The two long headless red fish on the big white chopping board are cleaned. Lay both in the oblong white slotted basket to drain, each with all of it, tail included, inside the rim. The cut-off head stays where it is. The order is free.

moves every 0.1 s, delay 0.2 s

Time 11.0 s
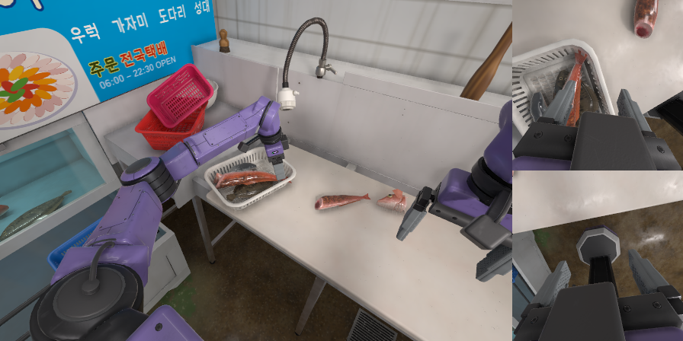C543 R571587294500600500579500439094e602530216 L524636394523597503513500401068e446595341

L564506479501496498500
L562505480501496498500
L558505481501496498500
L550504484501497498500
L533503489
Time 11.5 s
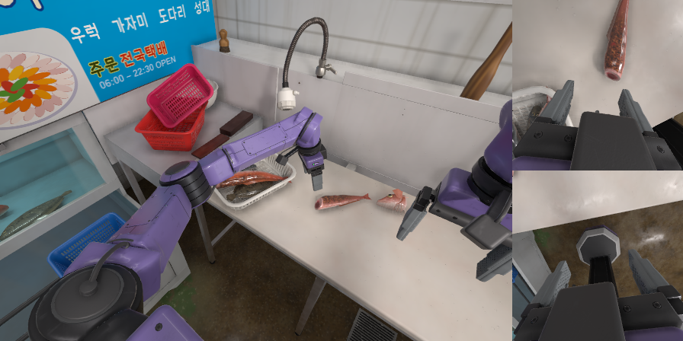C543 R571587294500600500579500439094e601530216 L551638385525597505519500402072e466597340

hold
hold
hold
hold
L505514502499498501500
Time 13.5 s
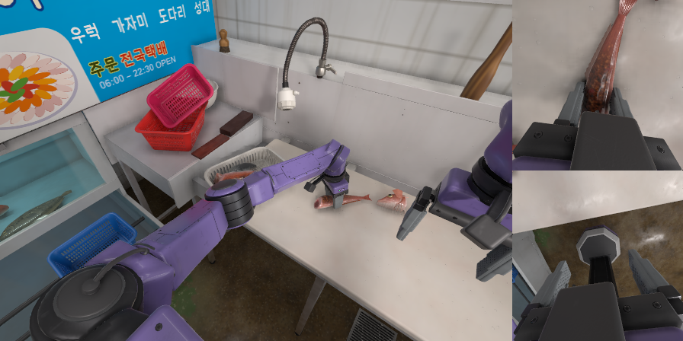C543 R571587294500600500579500439094e601530216 L570661382524597506525500403034e488602332

L500500500500500500492
hold
hold
L500488500
L500474500
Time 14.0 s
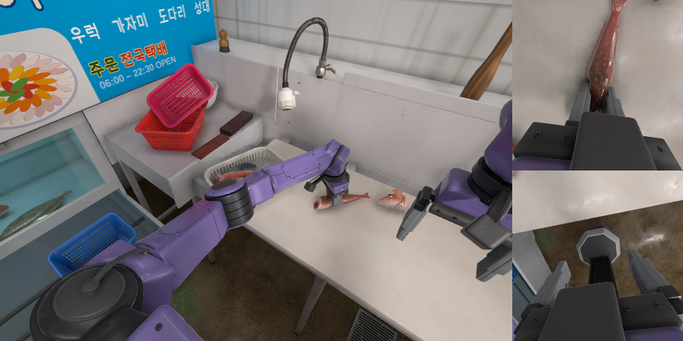C543 R571587294500600500579500439094e602530216 L570661382524597506525500403024e488602332

L498455500
L493443500500499500500
L481441502500498500500e478482515
L467446504500496501505e466486516
L452461507500494501500
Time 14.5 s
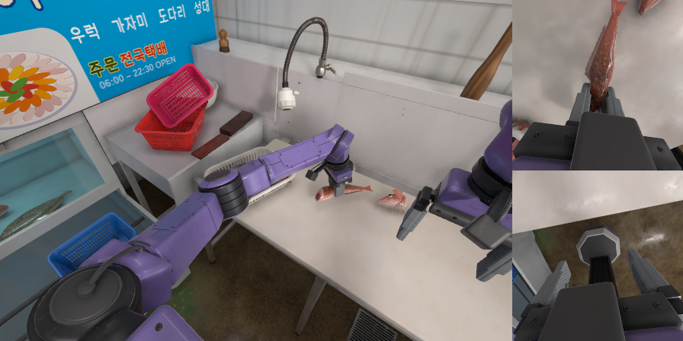C543 R571587294500600500579500439094e601530216 L569646382524597507526500403024e485598334

L441476508499493500500
L434489509499492500500
L432496509499492500500
L432499509499491501500
L431500509499491501500
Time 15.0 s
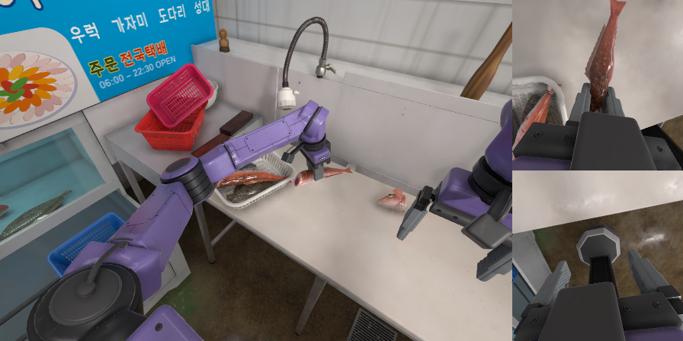C543 R571586294500600500579500439094e601530216 L547632386524597509535500406024e465595341

L431500509499491501500
L431500509500492501500
L433502508500492501500
L437504508500492501500
L444506507499493500500
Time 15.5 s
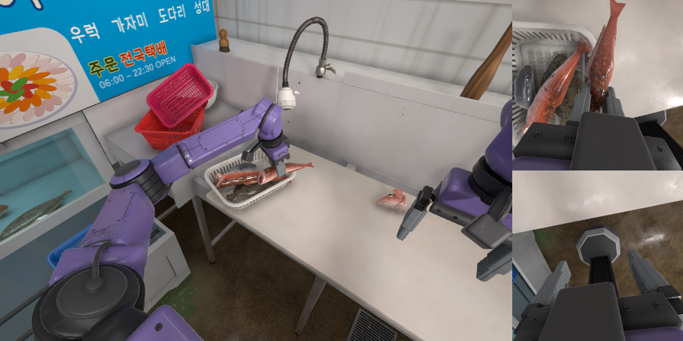C543 R571586294500600500579500439094e601530216 L518632390522597512547500412024e439595339

L453507506499494500500
L470505504
hold
hold
L500500500
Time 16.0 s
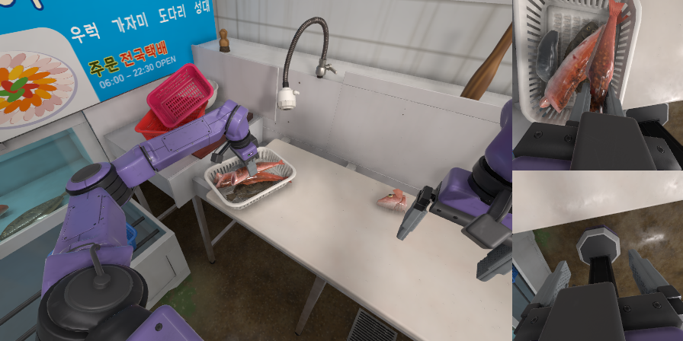C543 R571586294500600500579500439094e602530216 L498634393521597513554500416024e422592333

hold
hold
L499509499
L498522499
L498535498
L497540498
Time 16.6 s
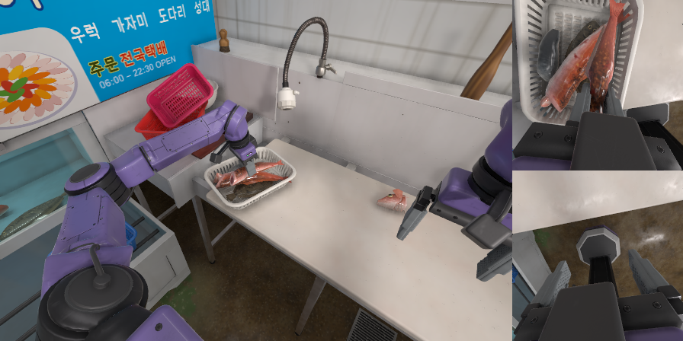C543 R571586294500600500579500439094e602530216 L497635393520597513554500416024e421592333

L498537499501499500500
L498532499
L498524499
L498519498
L499512499
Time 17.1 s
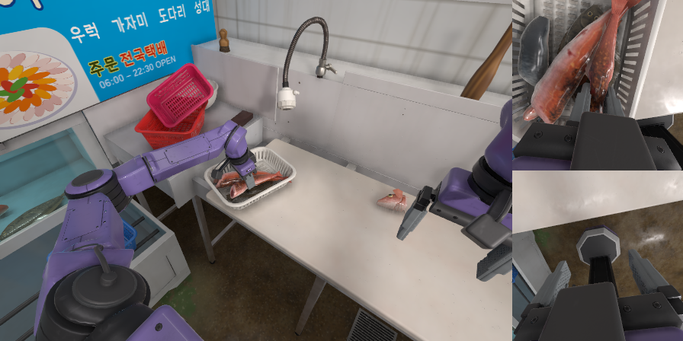C543 R571586294500600500579500439094e602530216 L496650392520597514555500416024e420596331

hold
L500501500
hold
hold
L500500500500500500524
hold
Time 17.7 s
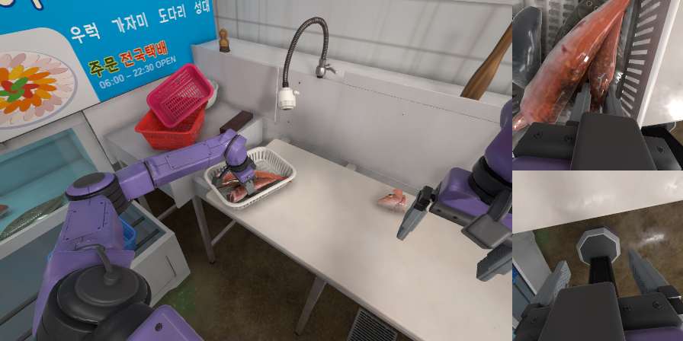C543 R571586294500600500579500439094e601530216 L496656392520597514555501416024e420597331

hold
hold
L500498500
L498489499
L496478498
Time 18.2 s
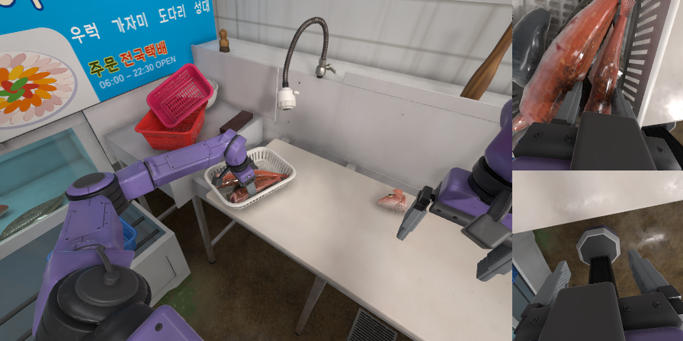C543 R571586294500600500579500439094e601530216 L496656392520597514555501416048e420597331

L494463496
L492455493
L487451491
L483453488
L481457487
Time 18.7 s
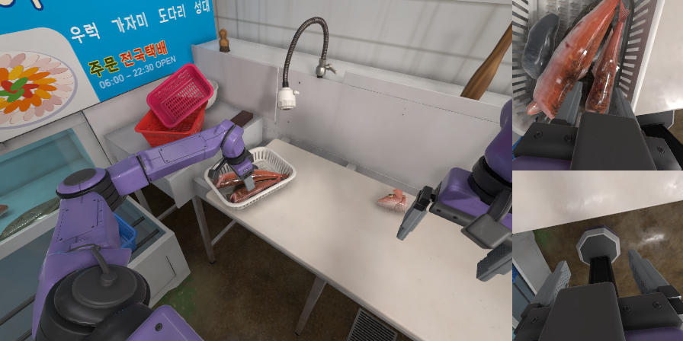C543 R571586294500600500579500439094e601530216 L494645391520597514555501416048e417593330

L480462486
L481468486e482480489
L483474488
L489483492
hold
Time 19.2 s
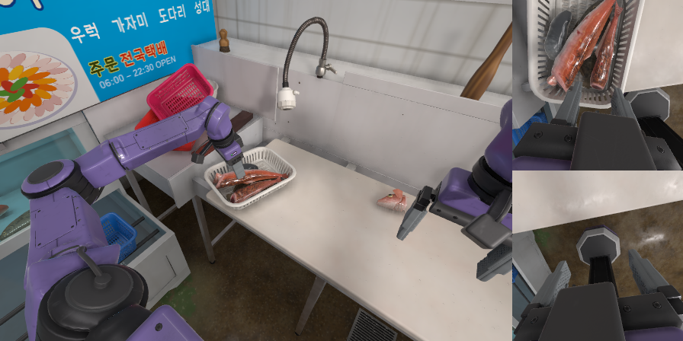C543 R571586294500600500579500439094e602530216 L486627386520597514555501416048e410584326

hold
L500500501
hold
hold
hold
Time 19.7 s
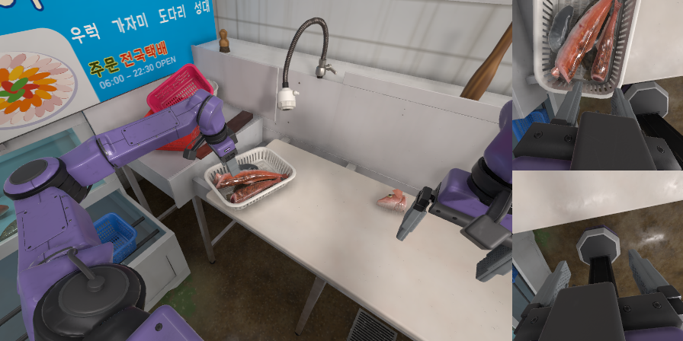C543 R571587294500600500579500439094e602530216 L483623384520597514555501416048e407582324

hold
hold
hold
hold
hold
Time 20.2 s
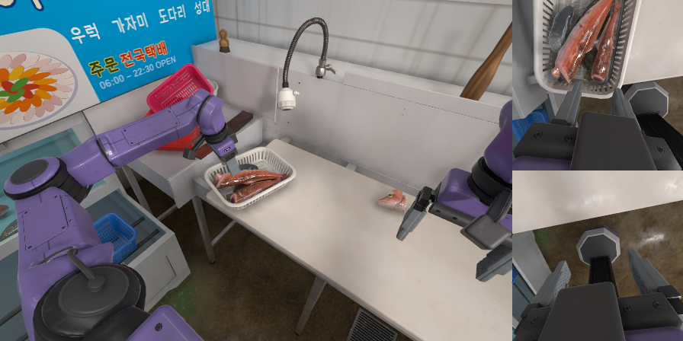C543 R571587294500600500579500439094e602530216 L483623384520597514555501416048e407582324

hold
hold
